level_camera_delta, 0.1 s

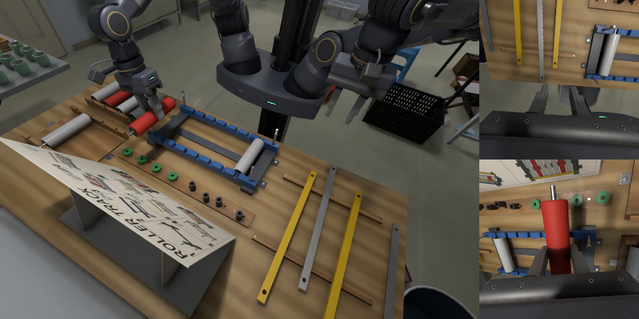R -212 417 492, 23 96 -14, -85 27 46, 37. L 251 312 401, 0 100 0, -88 0 48, 36. Camera 1372, 5 77 63, 100 -7 0

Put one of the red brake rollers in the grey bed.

R556504496496500492490 L500500500
